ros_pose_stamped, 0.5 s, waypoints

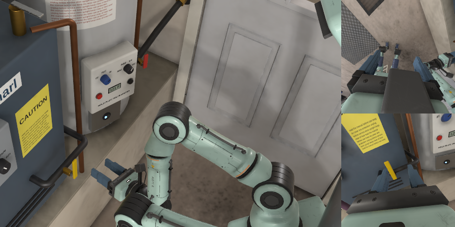R 338 -462 774, 58 -81 -8, -81 -56 -17, 52. L 358 -64 961, 0 0 -100, 0 -100 0, 94. Camera 529 397 2040, -28 -61 -74, -95 29 12
right_pose: {position: {x: 0.3379, y: -0.4618, z: 0.7738}, orientation: {x: 0.624, y: -0.391, z: 0.625, w: 0.258}}
right_gripper: {position: 0.0517}
left_pose: {position: {x: 0.3578, y: -0.0636, z: 0.9608}, orientation: {x: -1.000, y: 0.000, z: 0.000, w: 0.000}}
left_gripper: {position: 0.0940}

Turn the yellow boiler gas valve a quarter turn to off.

right_pose: {position: {x: 0.3736, y: -0.4539, z: 0.7633}, orientation: {x: 0.653, y: -0.270, z: 0.654, w: 0.270}}
left_pose: {position: {x: 0.3579, y: -0.0636, z: 0.9608}, orientation: {x: -1.000, y: 0.000, z: 0.000, w: 0.000}}
